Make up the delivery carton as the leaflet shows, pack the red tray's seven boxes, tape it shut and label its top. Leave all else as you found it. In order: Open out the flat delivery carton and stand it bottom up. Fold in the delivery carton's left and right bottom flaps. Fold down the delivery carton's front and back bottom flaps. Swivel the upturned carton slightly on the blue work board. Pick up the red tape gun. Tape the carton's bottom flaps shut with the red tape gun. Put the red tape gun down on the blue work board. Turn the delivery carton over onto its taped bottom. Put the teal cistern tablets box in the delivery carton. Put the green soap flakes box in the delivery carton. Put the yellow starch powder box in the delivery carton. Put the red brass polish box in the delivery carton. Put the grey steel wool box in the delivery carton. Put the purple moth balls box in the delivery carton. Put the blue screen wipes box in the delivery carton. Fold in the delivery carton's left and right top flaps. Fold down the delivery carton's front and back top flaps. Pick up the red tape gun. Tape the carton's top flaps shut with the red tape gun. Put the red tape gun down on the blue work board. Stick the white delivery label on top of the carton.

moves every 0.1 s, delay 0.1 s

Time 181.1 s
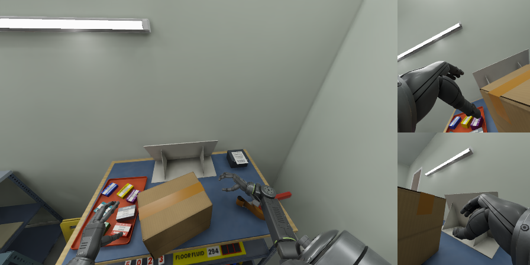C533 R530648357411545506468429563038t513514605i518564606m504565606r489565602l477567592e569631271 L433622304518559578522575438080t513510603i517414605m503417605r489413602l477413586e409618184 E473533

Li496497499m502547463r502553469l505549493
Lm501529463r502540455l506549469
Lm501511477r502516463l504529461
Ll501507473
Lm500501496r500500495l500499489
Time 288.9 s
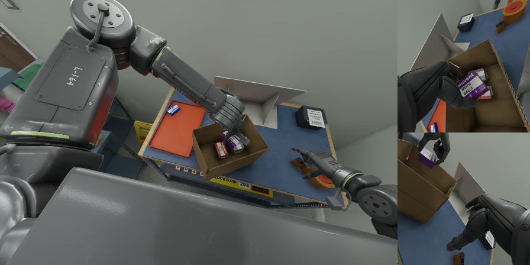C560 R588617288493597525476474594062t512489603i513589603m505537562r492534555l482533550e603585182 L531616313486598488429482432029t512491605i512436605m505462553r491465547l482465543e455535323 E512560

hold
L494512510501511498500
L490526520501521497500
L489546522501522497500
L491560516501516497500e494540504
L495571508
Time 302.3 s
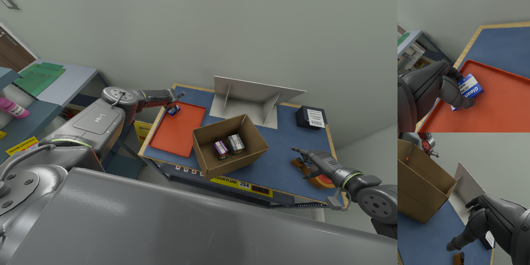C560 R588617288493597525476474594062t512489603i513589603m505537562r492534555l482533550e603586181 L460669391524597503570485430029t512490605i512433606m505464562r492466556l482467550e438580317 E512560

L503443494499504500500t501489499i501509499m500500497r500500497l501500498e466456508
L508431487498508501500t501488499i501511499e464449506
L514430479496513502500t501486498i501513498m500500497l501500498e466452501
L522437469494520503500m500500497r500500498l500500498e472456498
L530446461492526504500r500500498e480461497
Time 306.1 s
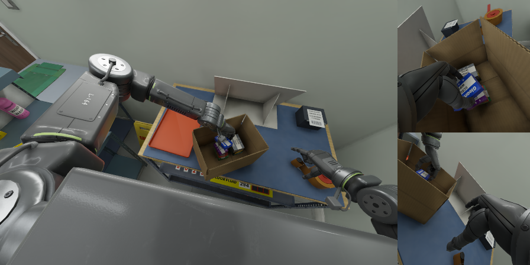C560 R588617288493597525476474594062t512489603i513589603m505537562r492534555l482533550e603586181 L529644317496597475414484452027t512488604i512434605m505463552r491464547l482465543e443564323 E512560

L498527498
L499517499t500491499i501510499
Lt500497500i500503500
L499503500t500501500i500499500
Lt500501500i500499500
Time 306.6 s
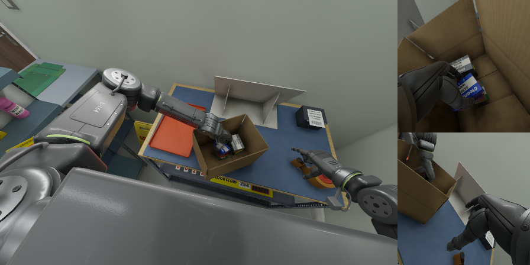C560 R588617288493597525476474594062t512489603i513589603m505537562r492534555l482533550e603586182 L529652317496597476414485452029t512489604i512433605m505463552r491464547l482465543e445569322 E512560

Lt500502500i500498500
Lt500502500i500498500
Lt500505500i500495500m500500502r500501501l500500501
Lt500505500i500495500m500500505r500502503l500501503
Lr500501505l500501502
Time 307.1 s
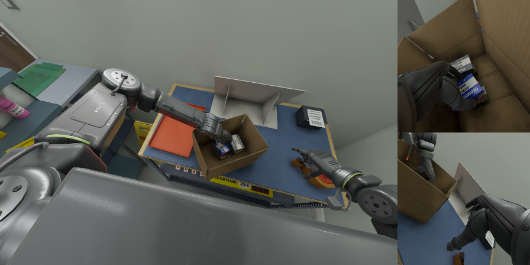C560 R588617288493597525476474594062t512489603i513589603m505537562r492534555l482533550e603586182 L529652317496597476414485452036t512494604i512427605m505463555r491465548l481465544e445569322 E512560

Lm500500505l501501504
Lm500500505r500500502
Lt501500500r500500502l500500502
Lm500501503l500500501
Lr500500502l500500501
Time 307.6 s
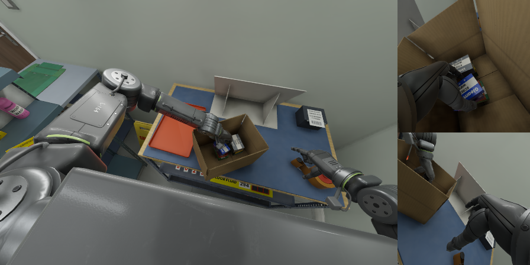C560 R588617288493597525476474594062t512489603i513589603m505537562r492534555l482533550e603586182 L529652317496597476414485452038t513496604i512426605m505464562r491466554l482467548e445569322 E512560

hold
Lr500500502l500500501
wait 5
L499487499
L499473499
L501458498
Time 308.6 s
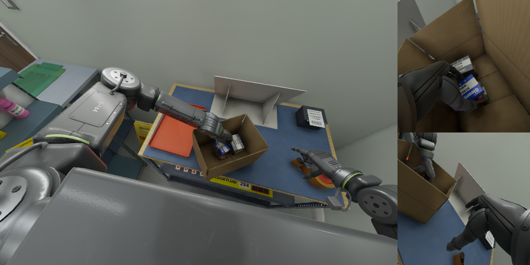C560 R588617288493597525476474594062t512489603i513589603m505537562r492534555l482533550e603586181 L529648317496597476414485452038t513496604i512426605m505464562r491466555l481467549e444567323 E512560

L503449496e496466506
L502444498e497461505
L499443501500501501500e495457504
L497442502
L495445500500500500500
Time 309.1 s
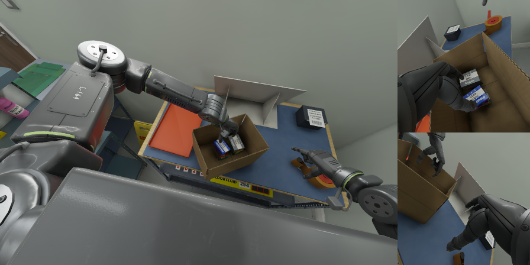C560 R588616288493597525476474594062t512489603i513589603m505537562r492534555l482533550e603585182 L530623318496597476414485452038t513496604i512426605m505464562r491466555l481467549e441549324 E512560

L496461499
hold
hold
hold
L499500499
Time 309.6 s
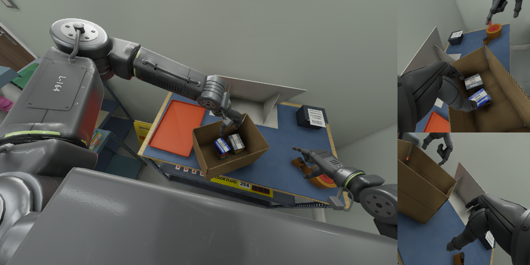C560 R588615288493597525476474594062t512489603i513589603m505537562r492534555l482533550e603585182 L529613317496597476414485452038t513496604i512426605m505464562r491466555l481467549e439544324 E512560

hold
hold
hold
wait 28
R506503521503494508500 L494498503501502500500
R514506543506488516500 L490497508502503500500
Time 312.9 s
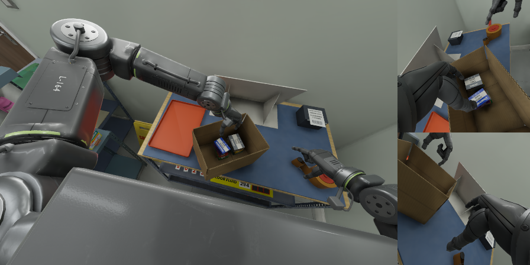C560 R588616288493596525476474593062t512489603i513589603m505537562r492534555l482533550e605585183 L529613317496597476414485452038t513496604i512426605m505464562r491466555l481467549e439543324 E512560

R521507559509485519500e540499559 L488496511502504500500
R524507563511484517500e526515564 L488496512502504501500
R523506564514483513500e509533568 L487496511503504501500
R521504565517482510500 L485496510503505500500
R517502568519481505500 L484497509503505500500
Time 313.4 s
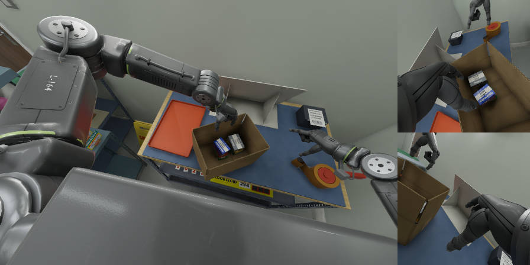C560 R596620314462587532463454581062t512489603i513589603m505537562r492534555l482533550e615593212 L524612322494598480411486457038t513496604i512426605m505464562r491466555l481467549e433542322 E512560

R514502571518480501500 L483499510503504500500
R511502573513480497500 L484502511502504501500
R508501571508481493500e488485604 L484503511502504501500
R504500564504484490500e490467596 L484503511502504501500
R503498554502487489500e488456584 L484501509502504500500
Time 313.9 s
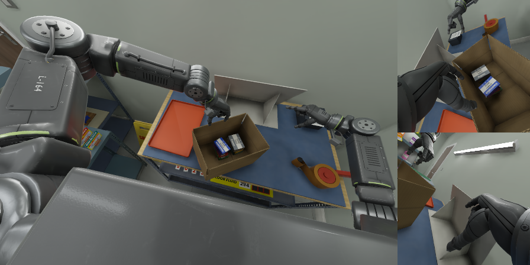C560 R602622346452580535442440556062t512489603i513589603m505537562r492534555l482533550e609595256 L517612327492598484408487462038t513496604i512426605m505464562r491466555l481467549e427542320 E512560

R501496533501492491500 L489500505
hold
R499497502
hold
hold
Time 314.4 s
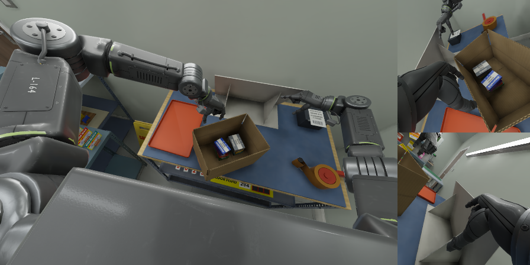C560 R604621357456584532432445549062t512489603i513589603m505537562r492534555l482533550e607587269 L514612329492599486407487465038t513496604i512426605m505464562r491466555l481467549e426542320 E512560

hold
hold
hold
B497498503
B490493513
